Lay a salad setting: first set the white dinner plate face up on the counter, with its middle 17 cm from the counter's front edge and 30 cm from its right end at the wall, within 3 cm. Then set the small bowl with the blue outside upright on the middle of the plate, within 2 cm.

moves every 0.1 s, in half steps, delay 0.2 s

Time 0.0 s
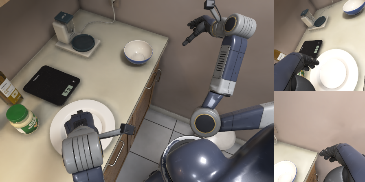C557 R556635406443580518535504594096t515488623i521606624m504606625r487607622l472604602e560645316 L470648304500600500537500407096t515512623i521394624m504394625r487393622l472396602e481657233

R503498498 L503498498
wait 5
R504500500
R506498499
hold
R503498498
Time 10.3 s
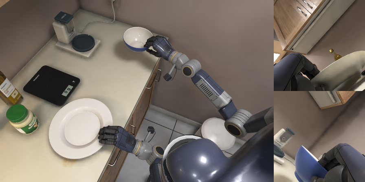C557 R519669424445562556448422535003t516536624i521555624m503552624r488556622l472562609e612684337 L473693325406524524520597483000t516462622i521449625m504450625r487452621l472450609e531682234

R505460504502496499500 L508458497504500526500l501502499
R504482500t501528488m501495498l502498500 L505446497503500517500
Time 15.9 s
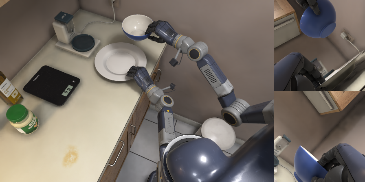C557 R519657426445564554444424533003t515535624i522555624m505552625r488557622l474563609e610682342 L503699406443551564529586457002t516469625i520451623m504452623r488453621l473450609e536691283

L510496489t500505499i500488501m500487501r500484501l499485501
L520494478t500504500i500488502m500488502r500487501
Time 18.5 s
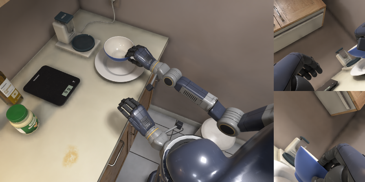C557 R497683414440559554450420532003t515535624i521556625m505552625r487556621l473563608e603683332 L499680345445557561538582457050t515486624i521421625m503420625r487420622l472418609e512674227

R504534495
R502524496
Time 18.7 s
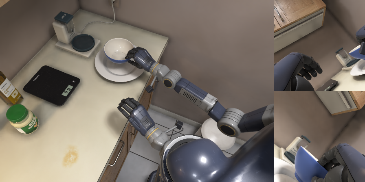C557 R497686413440559554450420532003t515536624i521556625m505552625r487556621l473563608e604683332 L499680345445557561538582457050t515486624i521421625m503420625r487420622l472418609e512674227

R503514498
R503504498
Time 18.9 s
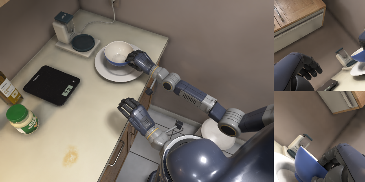C557 R497691413440559554450420532003t515536624i521556625m505552625r487556621l473563608e604684332 L499680345445557561538582457050t515486624i521421625m503420625r487420622l472418609e512674227

R503500498
hold
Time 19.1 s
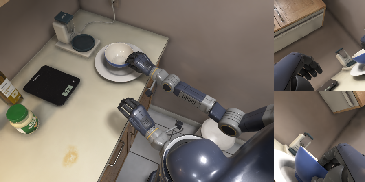C557 R497692413440559554450420532003t515536624i521556625m505552625r487556621l473563608e605684332 L499680345445557561538582457050t515486624i521421625m503420625r487420622l472418609e512674227

hold
hold
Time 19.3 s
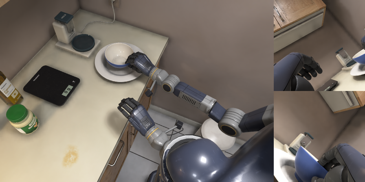C557 R498693413440559554450420532003t515535624i521556625m505552625r487556621l473563608e605684332 L499680345445557561538582457050t515486624i521421625m503420625r487420622l472418609e512674227

hold
R502496499t500522492i499491497m500498499r501496499l500499500
Rt500508498i500497499m500499500r500499500
Rt500499500i500501500m500501500r500501500l500501500
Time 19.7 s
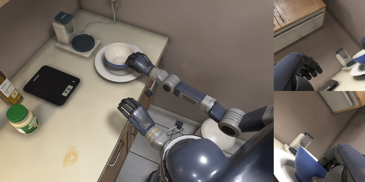C557 R497693413440559554450420532003t515535624i521556625m505552625r487556621l473563608e604684332 L499680345445557561538582457050t515486624i521421625m503420625r487420622l472418609e512674227

Rt500498500i500502500m500502500r500502499l500502500
Rt500498500i500503500m500504500r500503499l500504500
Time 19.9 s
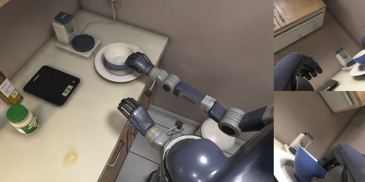C557 R497693413440559554450420532006t515534625i521557625m505553625r487557622l473563608e604684332 L499680345445557561538582457050t515486624i521421625m503420625r487420622l472418609e512674227

Rt500497499i500504500m500505500r500504500l500505500
Rt500490499i500512500m500514500r500511500l500512501
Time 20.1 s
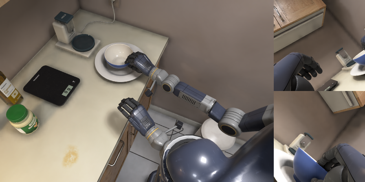C557 R497692413440559554450420532009t515532625i521558625m505554625r487558621l473564608e604684332 L499680345445557561538582457050t515486624i521421625m503420625r487420622l472418609e512674227

Rt500486499i500512500m500514500r500511500
Rt500491500m500513500r500510500
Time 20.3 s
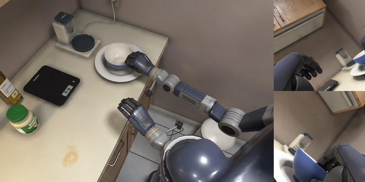C557 R497692413440559554450419532014t515530624i521560625m505557625r487561621l473568608e605684332 L499680345445557561538582457050t515486624i521421625m503420625r487420622l472418609e512674227

Rt500497500l500500499
Ri500502500l500498500
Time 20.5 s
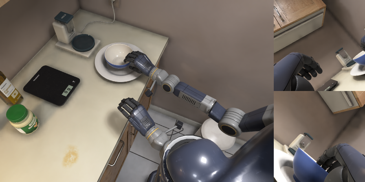C557 R497692413440559554450419532035t515520624i521570625m505569625r487570621l473577609e605684332 L499680345445557561538582457050t515486624i521421625m503420625r487420622l472418609e513674227

Rt500502500
hold
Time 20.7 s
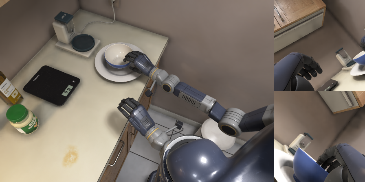C557 R497692413440559554450419532037t515520624i521572625m505572625r487572621l473575609e605684332 L499680345445557561538582457050t515486624i521421625m503420625r487420622l472418609e513674227

R506494494
R509484492
R516466488
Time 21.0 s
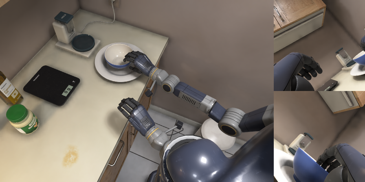C557 R498692412440559554450419532036t515521624i521572625m505572625r487572621l473575609e605684332 L499680345445557561538582457050t515486624i521421625m503420625r487420622l472418609e513674227

R523452481
R534440472498500501500
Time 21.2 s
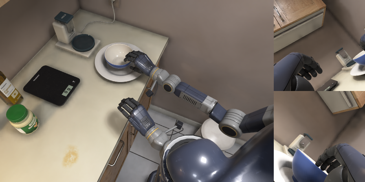C557 R499689411440559554450419532036t515521624i521572625m505572625r487572621l473575609e606685330 L499680345445557561538582457050t515486624i521421625m503420625r487420622l472418609e512674227

R543432464t500495500i500505500m499505500r500506500l500505500
R558432457498500504500t500488500i500512500m499512500r500513500l500511500
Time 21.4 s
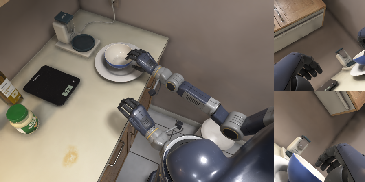C557 R501684409440559554450419532036t515521624i521572625m505572625r487572621l473575609e606685329 L499680345445557561538582457050t515486624i521421625m503420625r487420622l472418609e512674227

R568438451495500508500
R571448447495500508500m500507500r500507500l500507500
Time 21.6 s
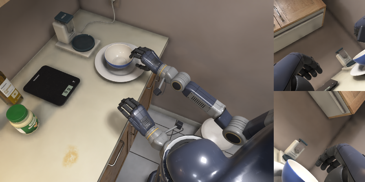C557 R508675404439559553451419533045t515517624i521577625m504577625r487578621l473580610e611688323 L499680345445557561538582457050t515486624i521421625m503420625r487420622l472418609e512674227

R565456450497500507500
R550470462498500504500
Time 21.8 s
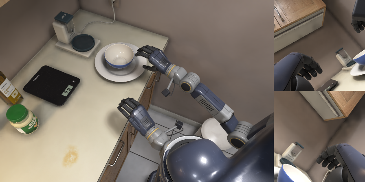C557 R514671400438558552453419534057t515511624i521583625m504583625r487584621l473585610e613689320 L499680345445557561538582457050t515486624i521421625m503420625r487420622l472418609e512674227

R532482476497500502500
R514492489
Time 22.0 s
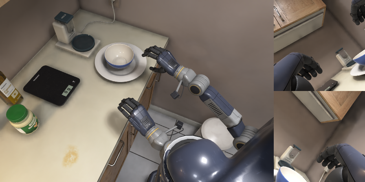C557 R520666394436557552455418535059t515510624i521584625m504584625r487585621l472587610e619691316 L499680345445557561538582457050t515486624i521421625m503420625r487420622l472418609e513674227

hold
hold
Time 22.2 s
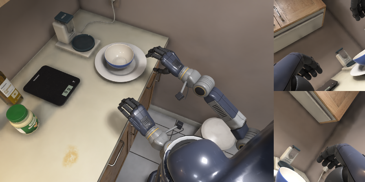C557 R523665392436558551455418536060t515509624i521584625m504584625r487585621l472587610e622691314 L499680345445557561538582457050t515486624i521421625m503420625r487420622l472418609e513674227

hold
hold
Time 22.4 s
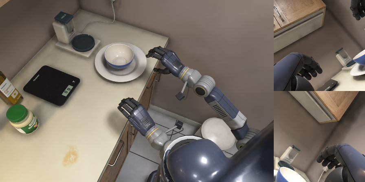C557 R523665393436558551455418536060t515509624i521584625m504584625r487585621l472587610e622691314 L499680345445557561538582457050t515486624i521421625m503420625r487420622l472418609e513674227

hold
hold
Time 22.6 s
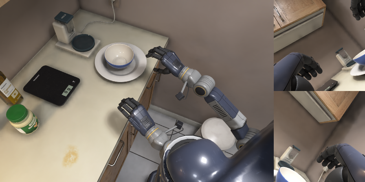C557 R523665393436558551455418536060t515509624i521584625m504584625r487585621l472587610e622691314 L499680345445557561538582457050t515486624i521421625m503420625r487420622l472418609e513674227

hold
hold
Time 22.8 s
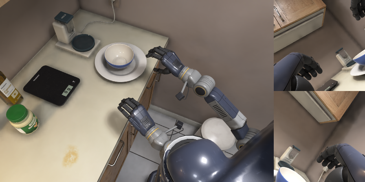C557 R523665392436558551455418536060t515509624i521584625m504584625r487585621l472587610e622691314 L499680345445557561538582457050t515486624i521421625m503420625r487420622l472418609e513674227

hold
hold
